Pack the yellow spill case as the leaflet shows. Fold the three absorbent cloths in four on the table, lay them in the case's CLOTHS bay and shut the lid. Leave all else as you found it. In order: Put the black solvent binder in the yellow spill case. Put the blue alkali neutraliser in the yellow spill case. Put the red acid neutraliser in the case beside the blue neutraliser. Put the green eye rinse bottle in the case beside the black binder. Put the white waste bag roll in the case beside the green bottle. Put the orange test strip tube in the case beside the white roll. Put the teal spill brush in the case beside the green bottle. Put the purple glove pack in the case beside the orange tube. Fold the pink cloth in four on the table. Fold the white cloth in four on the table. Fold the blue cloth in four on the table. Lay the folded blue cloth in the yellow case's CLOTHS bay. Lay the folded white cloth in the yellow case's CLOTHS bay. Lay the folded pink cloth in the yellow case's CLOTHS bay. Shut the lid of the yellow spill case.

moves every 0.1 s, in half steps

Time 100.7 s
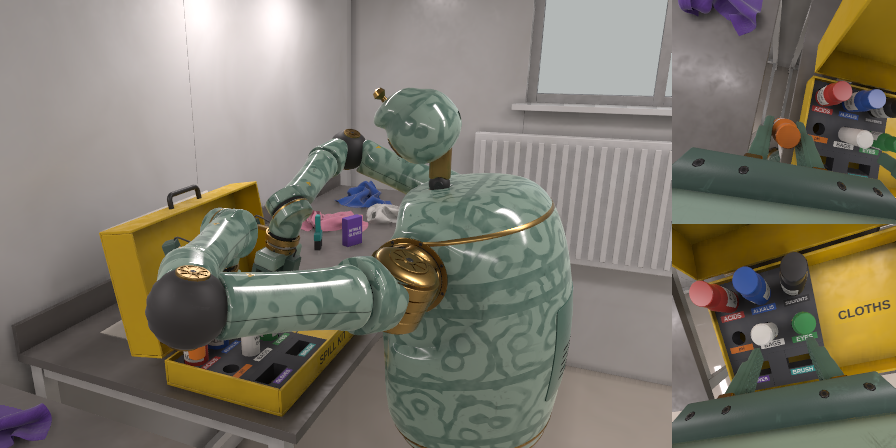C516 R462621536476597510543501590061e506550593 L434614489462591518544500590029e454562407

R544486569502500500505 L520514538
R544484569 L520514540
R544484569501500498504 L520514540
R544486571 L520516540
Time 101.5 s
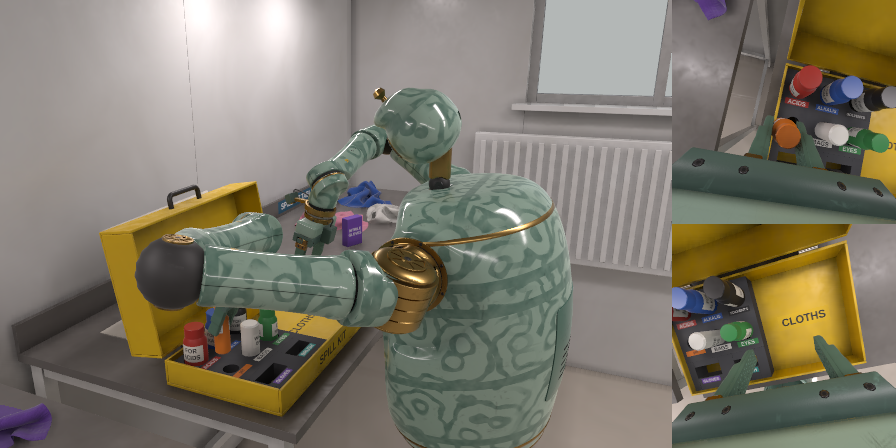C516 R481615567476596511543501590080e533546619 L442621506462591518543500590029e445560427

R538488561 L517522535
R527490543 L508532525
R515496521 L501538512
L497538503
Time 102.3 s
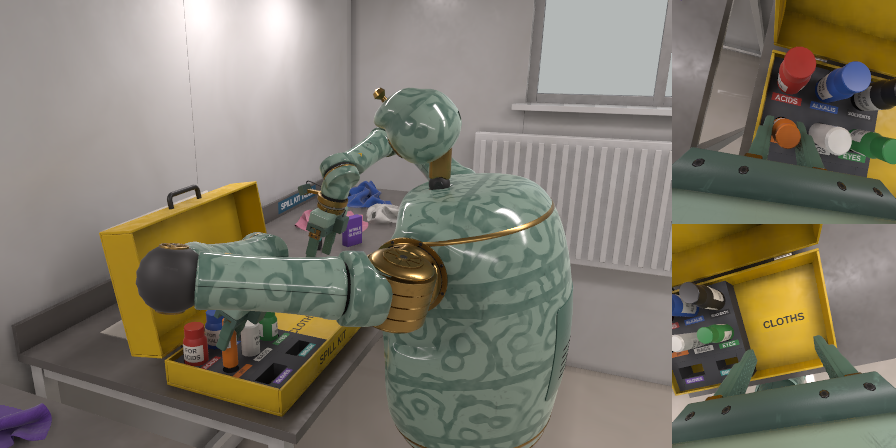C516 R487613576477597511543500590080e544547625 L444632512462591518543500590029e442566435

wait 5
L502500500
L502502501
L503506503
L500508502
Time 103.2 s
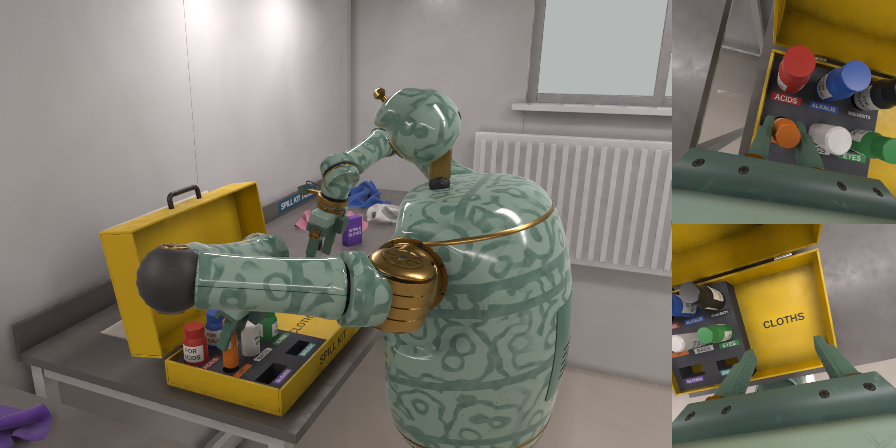C516 R487613576477597511543500590080e544547625 L444633512462591518543500590029e441566436

L500510500
L502510500
L502508500
L502508500
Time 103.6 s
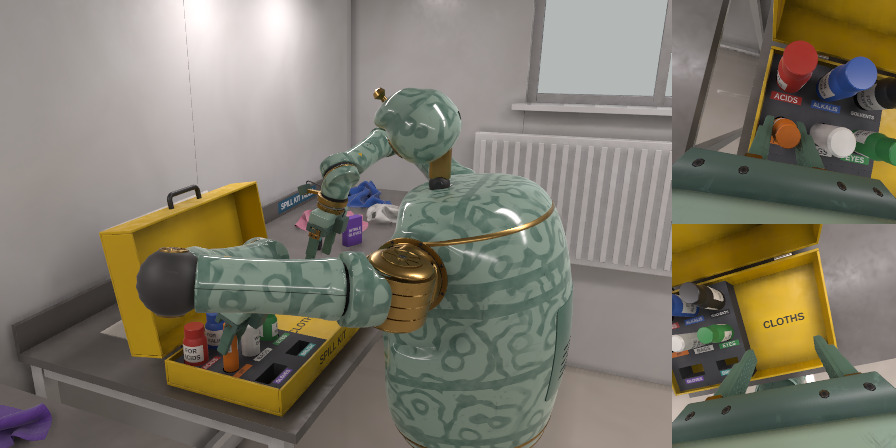C516 R487613576477597511543500590080e544547625 L444635513462591518543500590029e441567436

L502510500
L500510500
L500510500
L502510500
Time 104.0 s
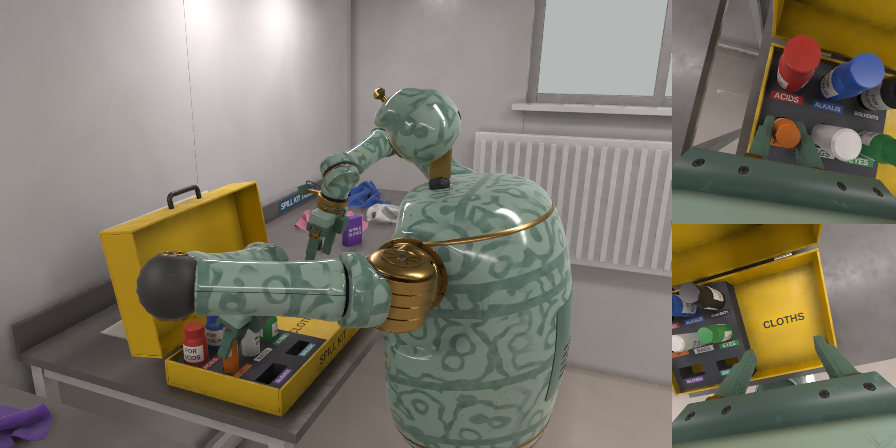C516 R487613576477597511543500590080e544547625 L444638513462591518543500590029e441569437

L501508498
L500508498
L500508500
L500510500
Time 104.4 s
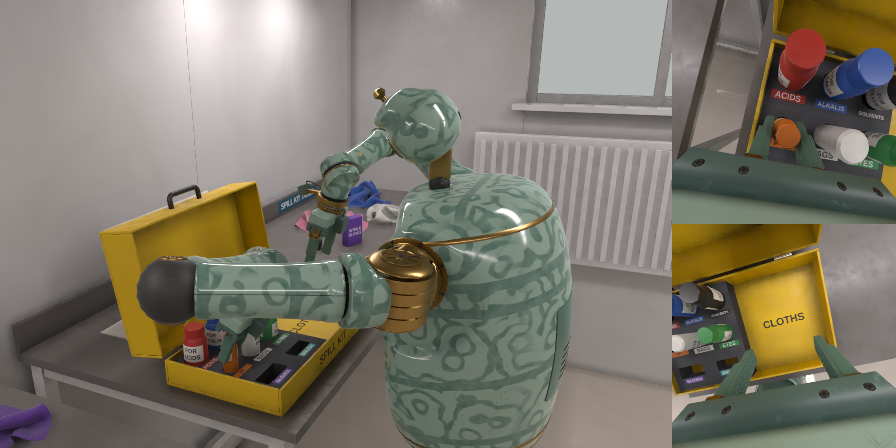C516 R487613576477597511543500590080e544547625 L444640512462591518543500590029e441570437

L502510500
L502510500
L502508500
L500508500
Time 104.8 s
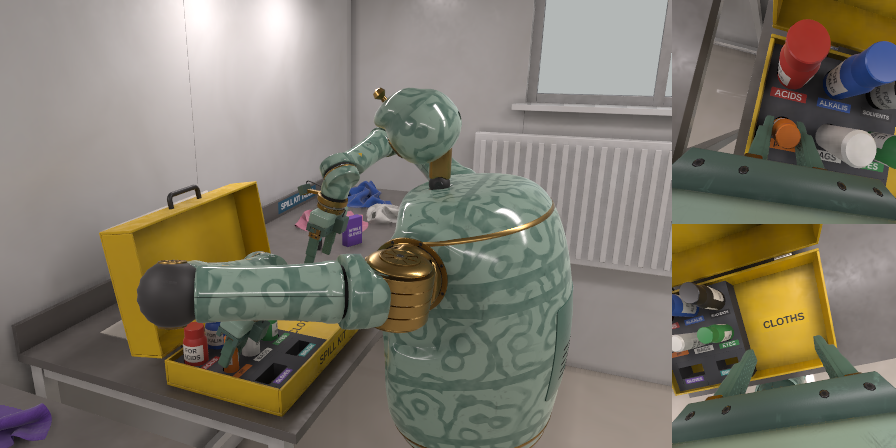C516 R487613576477597511543500590080e544547625 L444642513462591518543500590029e441572437

L500510500
L500510500
L502510500
L502510500
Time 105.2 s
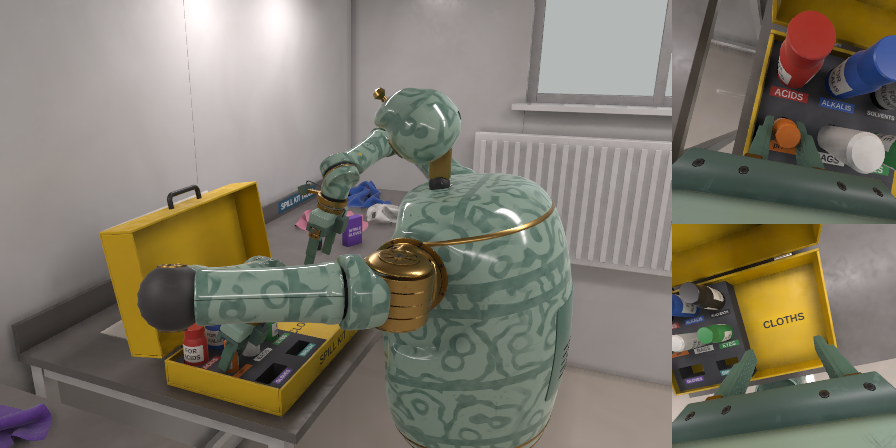C516 R487613576477597511543500590080e544547625 L444644513462591518543500590029e441574437

L501508498
L500500500
hold
hold
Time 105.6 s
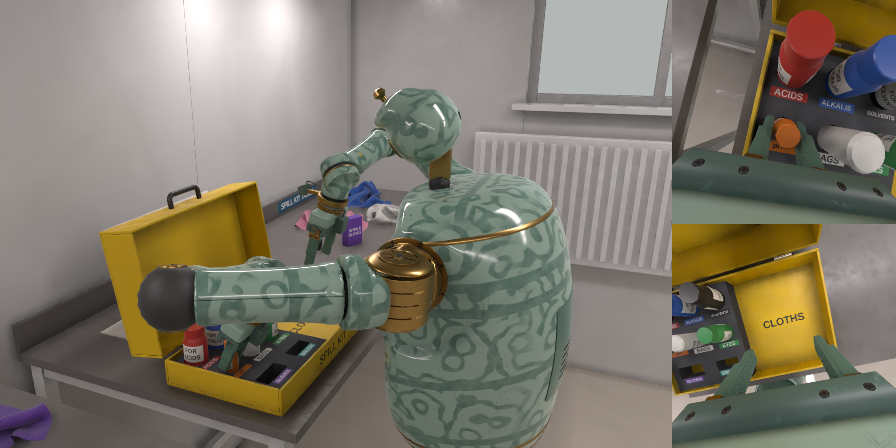C516 R487613576477597511543500590080e544547625 L444644513462591518543500590029e441574437

L501500498
hold
hold
L502500500500500500513
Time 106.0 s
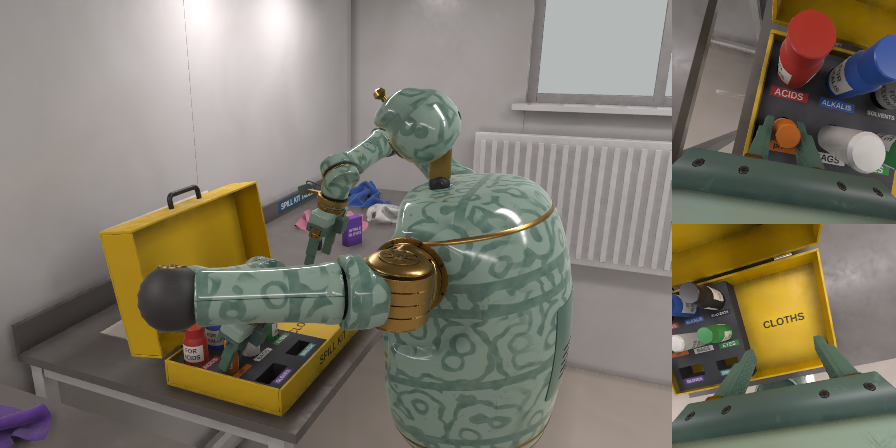C516 R487613576477597511543500590080e544547625 L444644513462591518543500590029e441574437

hold
hold
L500498500
hold
hold
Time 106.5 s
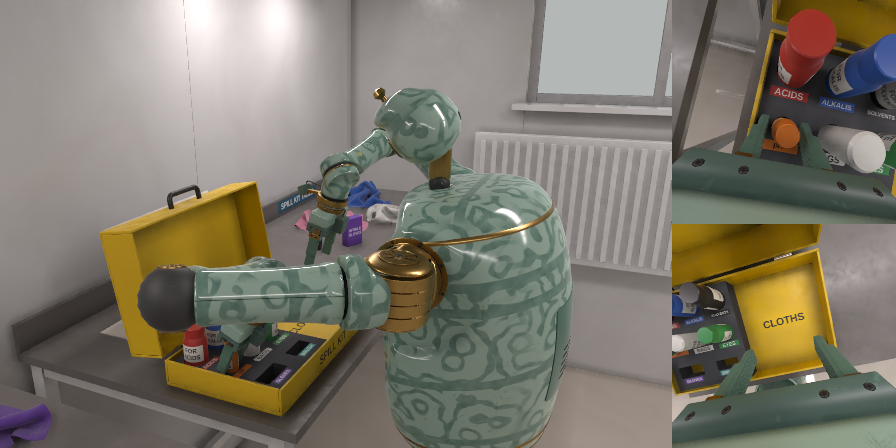C516 R487613576477597511543500590080e544547625 L444644513462591518543500590042e441574437

L505486497
L513470493
L518456491
L524446490
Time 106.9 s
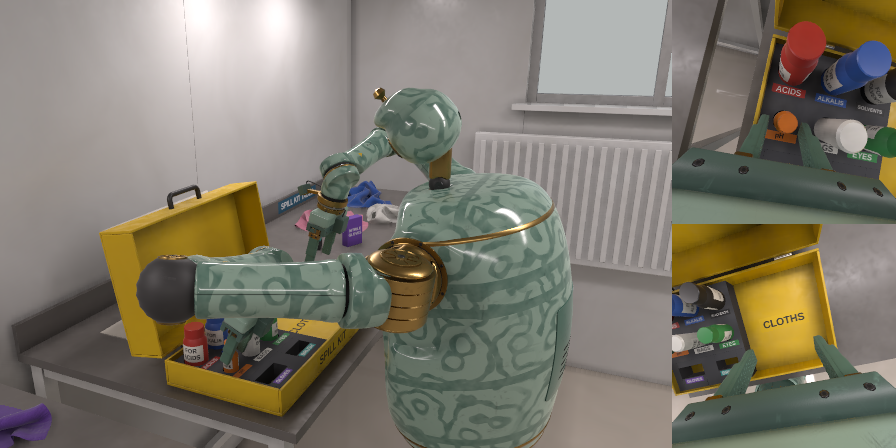C516 R487613576477597511543500590080e544547625 L447637511462591519543500590042e441570436

L526440487
L523440486500498500503
L510442481497496497500
L496446476496494491504
